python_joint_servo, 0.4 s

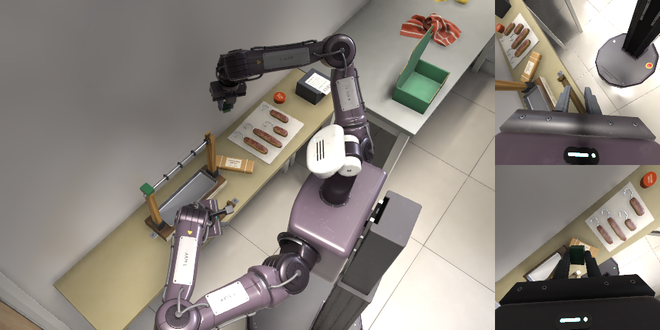R joints 147 29 -134 93 -76 37 3, 532 -222 1104, 15 -6 -99, -66 -75 -5, 28. L joints 122 61 -121 131 -46 27 -156, 354 85 954, -11 -56 -82, -62 68 -38, 26. Torso joints 665. Base. Camera -26 623 2230, 27 -49 -83, -86 -51 2
right.servo_j([2.560, 0.502, -2.330, 1.621, -1.323, 0.653, 0.057])
right.gripper.move(0.028)
left.servo_j([2.134, 1.063, -2.110, 2.294, -0.811, 0.463, -2.714])
left.gripper.move(0.026)
torso.move(0.665)
base.move(0.000, 0.000, 0.000)

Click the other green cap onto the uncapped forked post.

right.servo_j([2.560, 0.397, -2.261, 1.624, -1.268, 0.712, -0.087])
right.gripper.move(0.000)
left.servo_j([2.135, 1.064, -2.110, 2.294, -0.812, 0.464, -2.714])
